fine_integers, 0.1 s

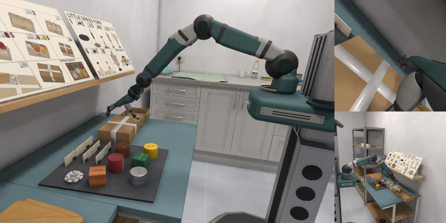R 736 88 71, -2 -8 -100, 98 21 -4, 96, tips 16 -35 107, 21 128 108, 4 129 109. Base. Camera 164 936 439, 35 -89 -30, -92 -38 6
73571,8849,7147,19512,24207,-1182,9600,1563,-3467,10707,2084,12793,10822,389,12857,10865,0,0,0

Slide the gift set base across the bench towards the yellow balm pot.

74623,4581,7418,19293,23933,-1552,9600,1560,-3643,10601,2081,12880,10777,389,12954,10814,0,0,0
